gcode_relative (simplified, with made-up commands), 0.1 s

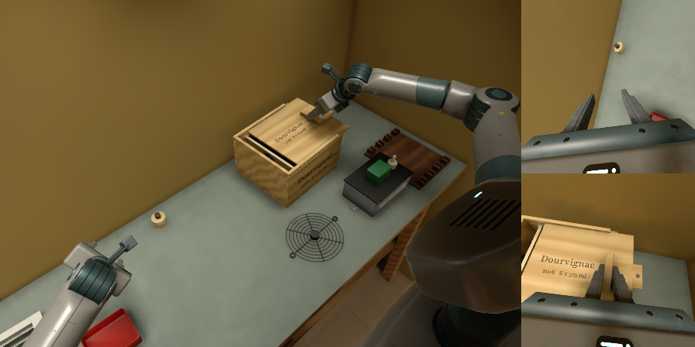R 745 -509 176, 57 3 -82, 6 -100 0, 20. L 704 267 184, 68 -18 -71, -71 -37 -60, 63. Base. Camera 84 285 989, 52 -44 -73, -66 -75 -2

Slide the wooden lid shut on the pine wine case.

T1 G91 G1 X-0.2 Y9.3 Z-0.1 A0.0 B0.0 C0.0 S0.1
